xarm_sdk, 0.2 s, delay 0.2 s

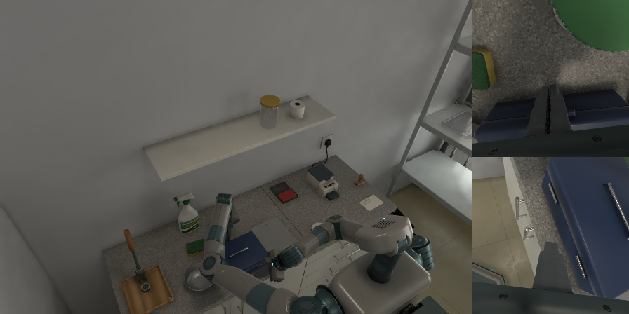R 454 165 52, 37 37 -85, 87 -45 18, 0. L 695 193 43, -15 3 -99, 0 -100 -4, 3. Camera -222 669 1500, 66 -37 -66, -49 -87 1
right.set_servo_cartesian([454.1, 165.0, 51.7, 167.8, -29.8, 68.6])
right.set_gripper_position(0)
left.set_servo_cartesian([694.8, 193.3, 42.6, -177.9, 8.7, 0.4])
left.set_gripper_position(20)

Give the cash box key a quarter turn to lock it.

right.set_servo_cartesian([454.4, 165.3, 51.5, 167.8, -29.7, 68.6])
left.set_servo_cartesian([695.0, 194.0, 42.3, -177.9, 8.7, 0.4])
left.set_gripper_position(120)
